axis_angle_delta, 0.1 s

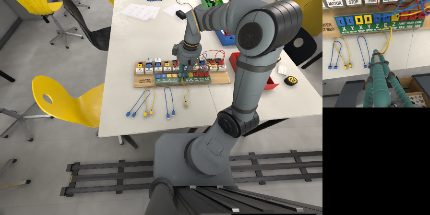R 467 53 146, -1 3 -100, 65 -76 -3, 18. Base. Head 0 63. Camera 3 168 699, 45 0 -89, 0 -100 0

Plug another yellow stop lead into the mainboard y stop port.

position: 2.1 0.7 -0.3; rotation: -0.51 -0.41 -0.76 9.9; gripper: 0.0
